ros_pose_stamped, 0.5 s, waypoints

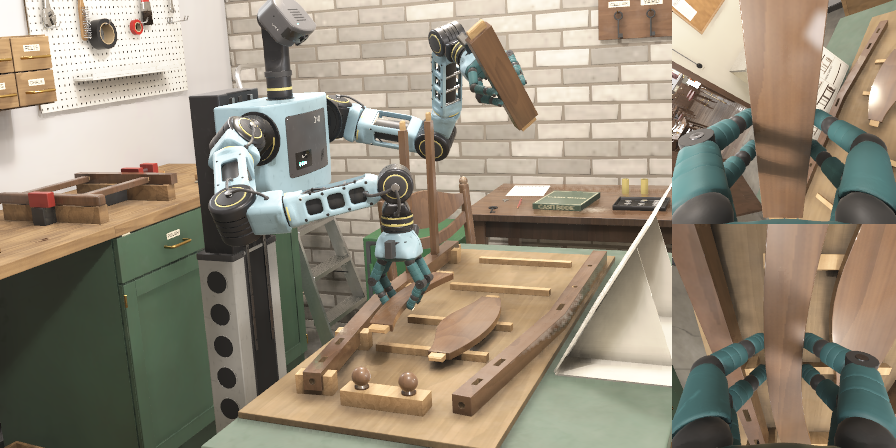R 489 -368 92, 0 0 -100, 100 2 0, 29, tips 19 -22 130, 19 23 130, -19 24 131, -19 -23 130. L 597 16 450, 74 -48 -47, -67 -43 -61, 48, tips 19 31 130, 19 -33 131, -19 -33 131, -19 31 131. Base. Camera 1103 -1833 599, -44 87 -22, 90 44 -7
right_pose: {position: {x: 0.4887, y: -0.3677, z: 0.0916}, orientation: {x: 0.700, y: 0.714, z: -0.002, w: 0.001}}
right_gripper: {position: 0.0292}
right_thumb: {thumb_x: 0.0189, thumb_y: -0.0223, thumb_z: 0.1299}
right_index: {index_x: 0.0186, index_y: 0.0231, index_z: 0.1304}
right_middle: {middle_x: -0.0186, middle_y: 0.0240, middle_z: 0.1307}
right_ring: {ring_x: -0.0186, ring_y: -0.0227, ring_z: 0.1301}
left_pose: {position: {x: 0.5967, y: 0.0158, z: 0.4500}, orientation: {x: -0.671, y: 0.534, z: -0.512, w: 0.048}}
left_gripper: {position: 0.0478}
left_thumb: {thumb_x: 0.0187, thumb_y: 0.0313, thumb_z: 0.1303}
left_index: {index_x: 0.0186, index_y: -0.0327, index_z: 0.1308}
left_middle: {middle_x: -0.0186, middle_y: -0.0326, middle_z: 0.1308}
left_ring: {ring_x: -0.0186, ring_y: 0.0315, ring_z: 0.1307}
base: {forward: 0.0000, left: 0.0000, turn_left: 0.000}

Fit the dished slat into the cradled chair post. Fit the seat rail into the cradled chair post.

right_pose: {position: {x: 0.4886, y: -0.3646, z: 0.0934}, orientation: {x: 0.700, y: 0.714, z: -0.002, w: 0.001}}
right_gripper: {position: 0.0142}
right_thumb: {thumb_x: 0.0188, thumb_y: 0.0066, thumb_z: 0.1159}
right_index: {index_x: 0.0186, index_y: -0.0199, index_z: 0.1029}
right_middle: {middle_x: -0.0186, middle_y: -0.0209, middle_z: 0.1024}
right_ring: {ring_x: -0.0186, ring_y: 0.0200, ring_z: 0.1028}
left_pose: {position: {x: 0.5972, y: 0.0198, z: 0.4501}, orientation: {x: -0.672, y: 0.533, z: -0.513, w: 0.047}}
left_gripper: {position: 0.0328}
left_thumb: {thumb_x: 0.0187, thumb_y: 0.0003, thumb_z: 0.1192}
left_index: {index_x: 0.0186, index_y: 0.0164, index_z: 0.1059}
left_middle: {middle_x: -0.0186, middle_y: 0.0155, middle_z: 0.1060}
left_ring: {ring_x: -0.0186, ring_y: -0.0159, ring_z: 0.1068}
base: {forward: -0.0258, left: -0.0323, turn_left: 0.000}
